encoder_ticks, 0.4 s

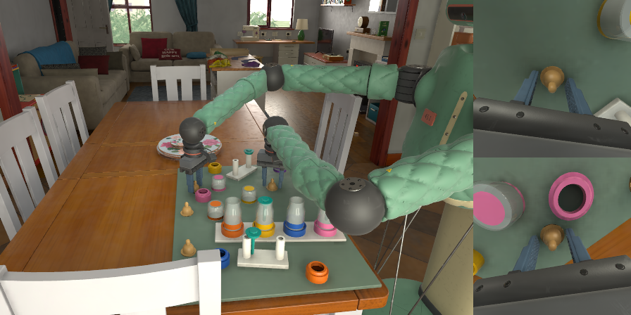R joints 89 37 -101 84 -90 78 -97, 897 -208 808, 0 0 -100, 59 81 0, 46. L joints 78 13 -90 105 -103 91 156, 622 -179 809, 0 0 -100, 90 -44 0, 46. Torso joints 591. Base. Camera 958 870 1393, -17 -90 -40, -98 19 1
3064,2466,896,2999,1028,2938,944,46,2931,2191,1028,3241,877,3078,3821,46,591,0,0,2048

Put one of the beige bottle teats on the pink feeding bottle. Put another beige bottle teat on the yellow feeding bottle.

3063,2466,895,3001,1023,2933,947,25,2929,2191,1027,3240,876,3077,3820,25,591,0,0,2048
